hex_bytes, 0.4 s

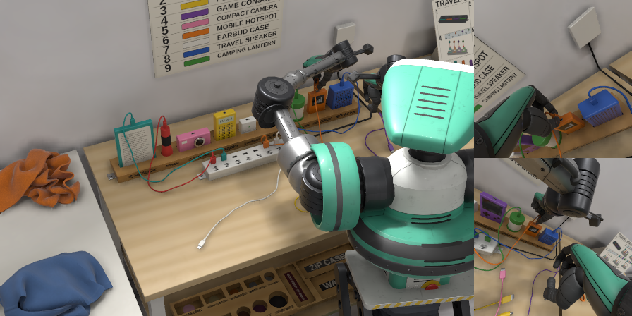R 383 1147 1483, 0 100 0, -10 0 99, 10, tips 18 29 106, 17 65 108, 6 44 74, -10 40 66, -21 39 59. L 258 1196 1657, -6 100 8, 48 10 -87, 0, tips 15 -39 123, 16 -56 126, 6 -45 63, -10 -43 56, -22 -42 51. Base. Camera 1324, 0 67 74, 100 -1 0

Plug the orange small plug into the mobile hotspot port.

800800800800800800E5380080080080080080080080080080080080080080080080380783B800800800FFF800800800800800800800800800800800800800800800800800800
